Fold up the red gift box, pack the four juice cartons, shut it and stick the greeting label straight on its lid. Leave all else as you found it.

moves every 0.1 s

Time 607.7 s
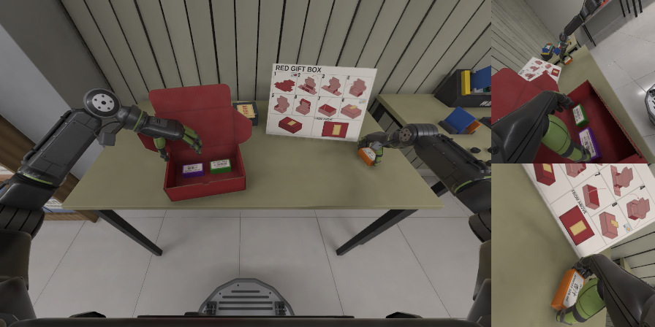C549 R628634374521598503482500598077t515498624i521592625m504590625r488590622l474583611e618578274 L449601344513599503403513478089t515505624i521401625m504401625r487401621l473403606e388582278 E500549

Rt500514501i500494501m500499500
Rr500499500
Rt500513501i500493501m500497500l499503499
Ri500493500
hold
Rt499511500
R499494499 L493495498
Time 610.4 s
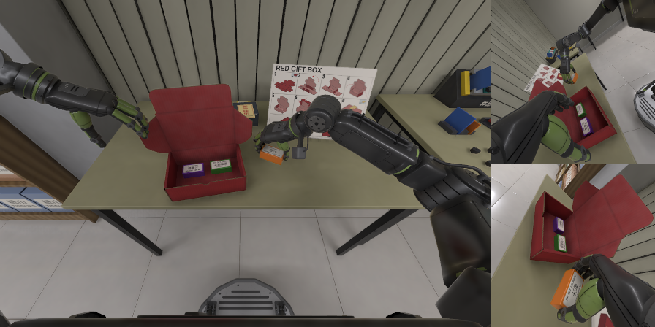C549 R520607349508598519408500540074t515501624i521590626m504590625r487590622l473585610e600577294 L425572329513599504404514477089t515505624i521401625m504401625r487401621l473403606e376568266 E500549

R440496486500484500500t501512501
R440498487500484500500
R440500488500484501500
R440503488500484501500
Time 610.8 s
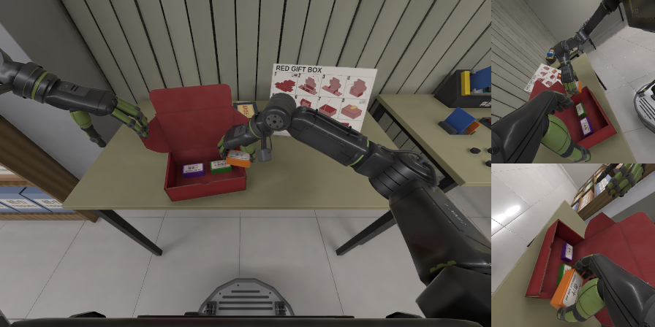C549 R492606344504598520401500516074t515501625i521590626m504590625r487590622l473585610e581578304 L425572329513599504404514477089t515505624i521401625m504401625r487401621l473403606e376568266 E500549

R440505488500484501500e451499513
R440508489501484501500e448498510
R441510489501484500500
R449515490500486500500
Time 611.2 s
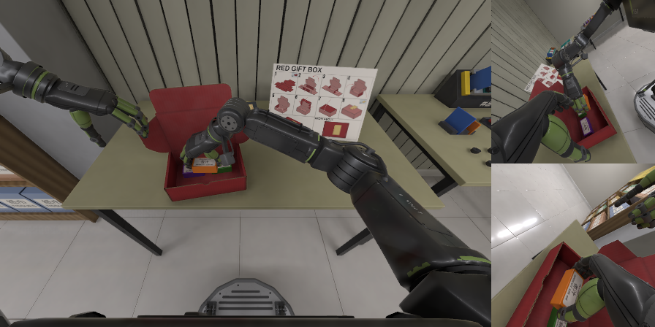C549 R465610340498598521400500491074t515501625i521590626m504590625r487590622l473585610e558577308 L425572329513599504404514477089t515505624i521401625m504401625r487401621l473403606e377568266 E500549

R464524493500490501500
R480533496500494501500e481507496
R494537498e496501499
R501534499e501500500
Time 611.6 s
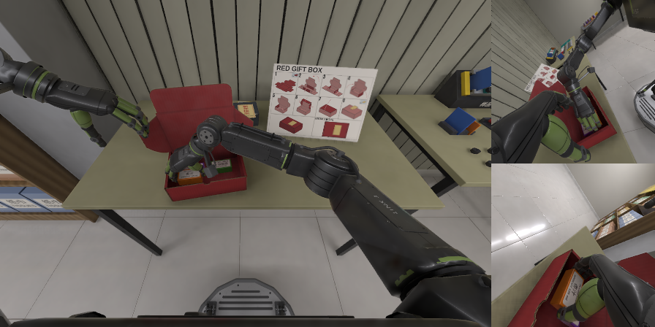C549 R454624338496598520402500481074t515502625i521590626m504590625r487590622l473585610e549579307 L425572329513599504404514477089t515505624i521401625m504401625r487401621l473403606e377568267 E500549

R502526500e502500499
R501517500e498499500
R501511499t499511500
R501505498
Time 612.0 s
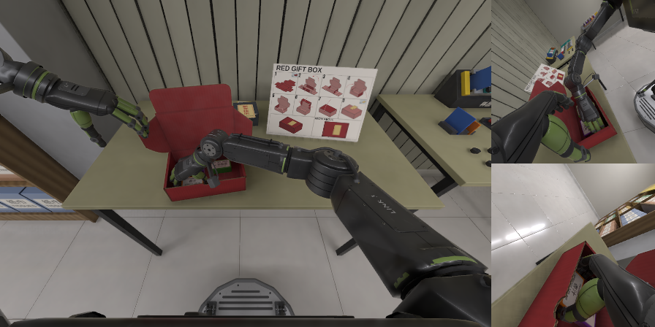C549 R454633338496598520402500481074t515501625i521590626m504590625r487590622l473585610e548579307 L425572329513599504404514477089t515505624i521401625m504401625r487401621l473403606e377568267 E500549

R501502499
R501502499500500500500
hold
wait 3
L502498499
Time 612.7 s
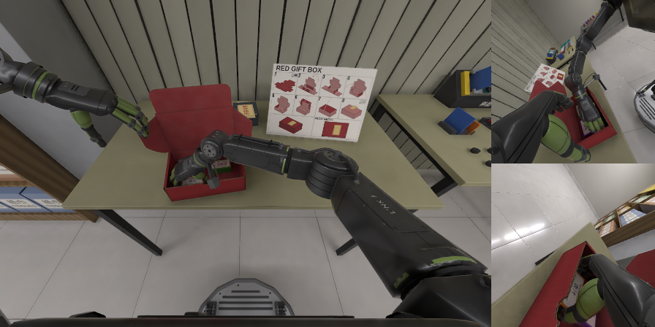C549 R454633338495598521402499481074t515501624i521590626m504590625r487590622l473586610e548579307 L425572329513599504404514477089t515505624i521401625m504401625r487401621l473403606e377568267 E500549

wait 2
L501499499
hold
R501499499500500500500
hold
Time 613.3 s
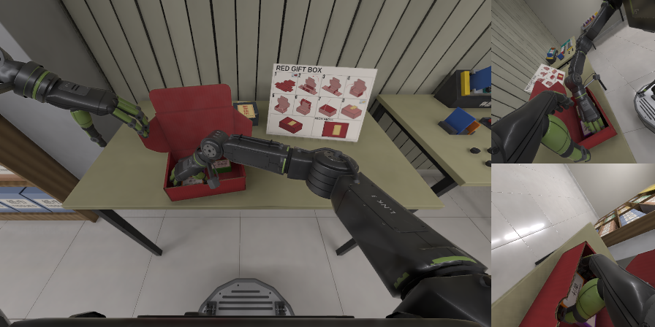C549 R454633338496598521402500481074t515501624i521590626m504590626r487590622l473586610e549579307 L426572329513599504404514477089t515505624i521401625m504401625r487401621l473403606e377568267 E500549

hold
hold
R501499499
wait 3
Rt500511501i499494500l499502499
Rt500505501i500497500m500499500r500499500l500501500
Rt500499500i500501500m500501500r500501500
Rt500498500i500503500m500503500r500503500l500503499
Rt500496500i500504500m500505500r500505500l500504499
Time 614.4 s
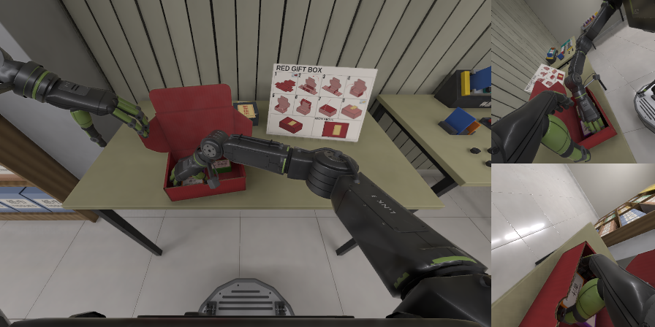C549 R454633338496598521402500481077t515499624i521592625m504591626r487591622l473587610e549579307 L426572329513599504404514477089t515505624i521401625m504401625r487401621l473403606e377568267 E500549

Rt500494500i500507500m500508500r500508500l499509497
Rt500496500m500508500l499509497
Rt500499500i500503500m500507499l500507497
Rl500504498
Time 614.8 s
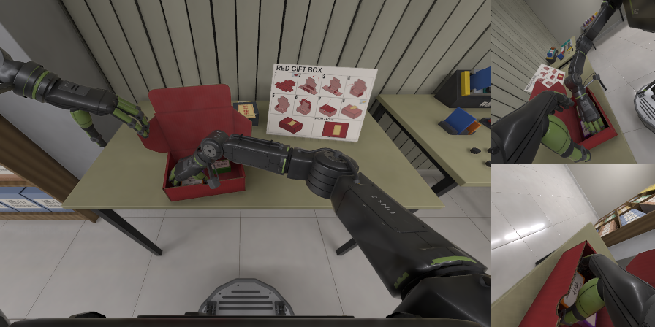C549 R454633338496598520402500481090t515494624i521599625m504599626r487598622l472596607e549579307 L426572329513599504404514477089t515505624i521401625m504401625r487401621l473403606e377568267 E500549

Rm500503499
R501500499
R501495499m500501500
R501485499m500499500
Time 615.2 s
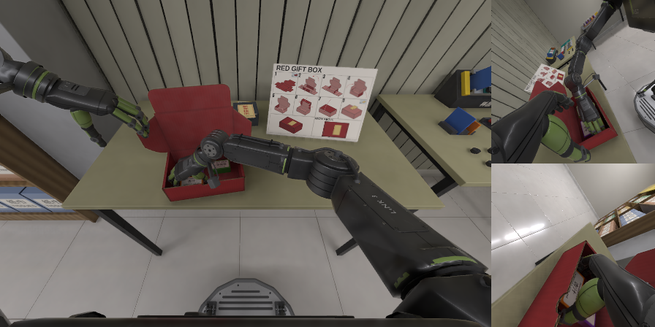C549 R454632338496598520402499481090t515495624i521598625m504602625r487599622l473596607e549579307 L426572329513599504404514477089t515505624i521401625m504401625r487401621l473403606e377568267 E500549

R501471499m500498500e500482506
R501459499m500497500e501473508
R501458499e501475506
R501464499e499480504
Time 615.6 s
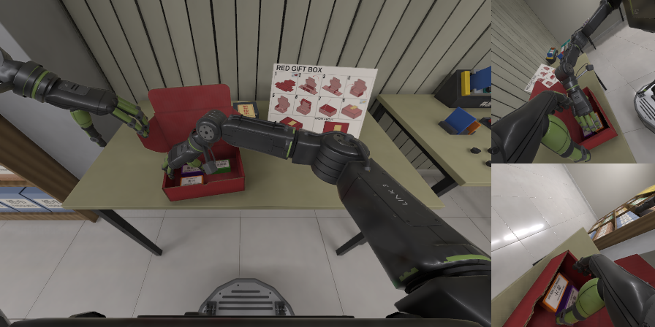C549 R454616338495598521402499481088t515495624i521598625m504599625r487599622l473596607e550570310 L426571329513599504404514477089t515505624i521401625m504401625r487401621l473403606e377568267 E500549

R502477499
hold
R501498499
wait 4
R502499499
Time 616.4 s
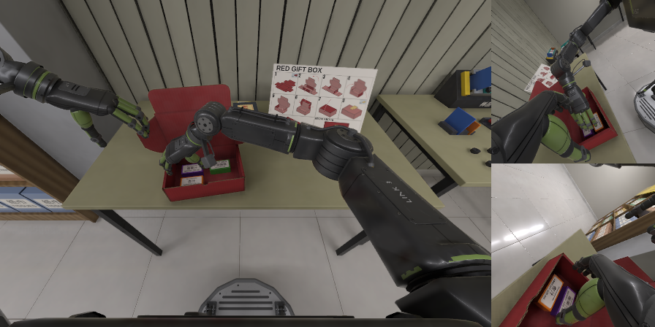C549 R454612338496598520402499481088t515495624i521598625m504599625r487599622l473596607e550567310 L426572329513599504404514477089t515505624i521401625m504401625r487401621l473403606e377568267 E500549

hold
R502499499
hold
hold
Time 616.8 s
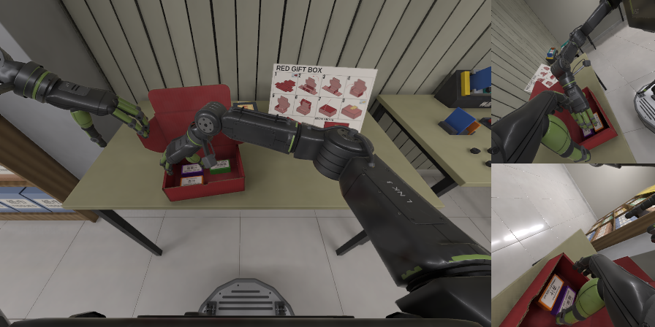C549 R455612338495598520402499481088t515495624i521598625m504599625r487599622l473596607e551567310 L426572329513599504404514477089t515505624i521401625m504401625r487401621l473403606e377568267 E500549

R514499496499500500500 L493500507500494501500t500507499i500494499m500493500r500493500l499493497
R530498493498500500500 L484501517501487502500
R546497490497499501500 L475503526503481503500i500494499l499493496
R558496488496499502500 L470504530503478504500
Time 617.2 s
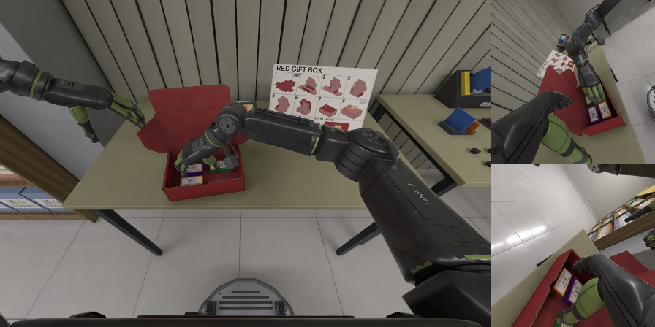C549 R470612335494598517402498481088t515495624i521598625m504599625r487599622l473596607e563568310 L416573338509599508411512457096t515512623i521394624m504394625r487394621l472398604e376567266 E500549

R563495489495499502500e558504489 L476504522502483504500
R564495490495499502500e558502484 L485502512501490502500
R564494492495499502500e554502480 L494500505501496501500
R564494493495499501500e551501476
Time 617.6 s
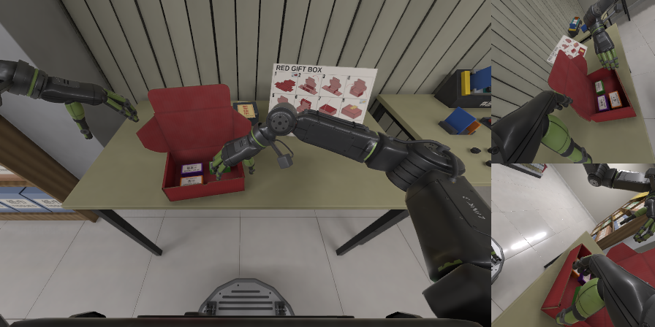C549 R497609331491599511402493480088t515495624i521598625m504599625r487599622l473596607e589570303 L410574343505599510417510445096t515512623i521394624m504394625r487394621l472398604e376566265 E500549

R564494495495499501500
R564494496495499501500
R563493498495499502500
R563493500495499502500
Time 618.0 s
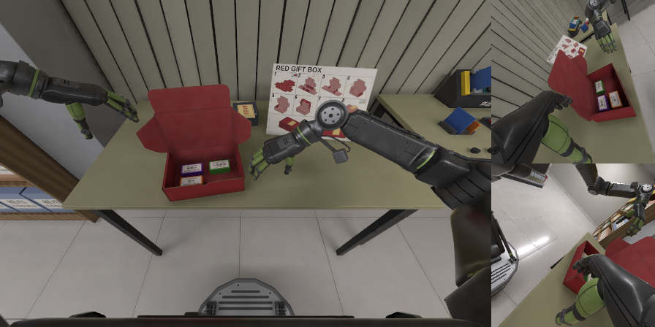C549 R524607329488599504403489479088t515495624i521598625m504599625r487599622l473596607e608570290 L410574343505599510417510445096t515512623i521394624m504394625r487394621l472398604e375566265 E500549

R565492502495499501500e529492473
R562492503495499501500
R551492503496499501500
R535495502
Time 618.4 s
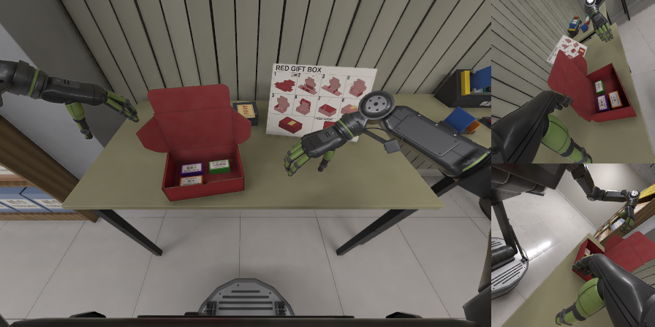C549 R548604330486599498403486479088t515495624i521598625m504599625r487599622l473596607e618568280 L410574344505599511417510445096t515512623i521394624m504394625r487394621l472398604e375566266 E500549

R518497501499500500500 L500499499
R506499500
hold
hold
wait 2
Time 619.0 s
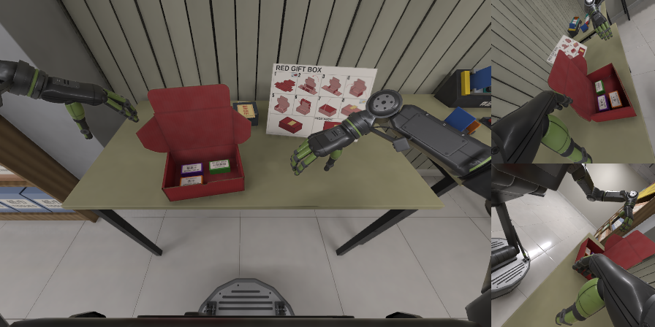C549 R551604330486599497403486479088t515495624i521598625m504599625r487599622l473596607e619567278 L410574344505599510417510446096t515512623i521394624m504394625r487394621l472398604e375566266 E500549

B501502497
B505508490
B510516479
B516524467
